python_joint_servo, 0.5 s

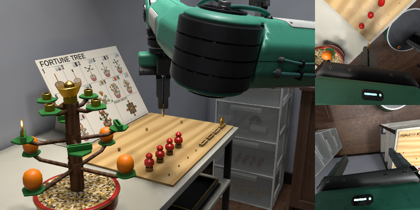R joints 155 74 -127 118 -64 106 -138, 410 -407 342, 0 0 -100, 0 100 0, 110. L joints 99 57 -89 116 -82 94 -1, 514 266 202, 1 -2 -100, -87 -50 0, 2. Torso joints 576. Base. Camera 184 998 431, 41 -87 -28, -91 -42 -1
right.servo_j([2.707, 1.299, -2.218, 2.066, -1.114, 1.847, -2.407])
right.gripper.move(0.110)
left.servo_j([1.732, 0.996, -1.560, 2.016, -1.429, 1.642, -0.026])
left.gripper.move(0.002)
torso.move(0.576)
base.move(0.000, 0.000, 0.000)

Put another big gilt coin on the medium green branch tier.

right.servo_j([2.705, 1.299, -2.219, 2.066, -1.115, 1.846, -2.407])
left.servo_j([1.799, 1.170, -1.550, 1.886, -1.411, 1.755, -0.126])
left.gripper.move(0.000)
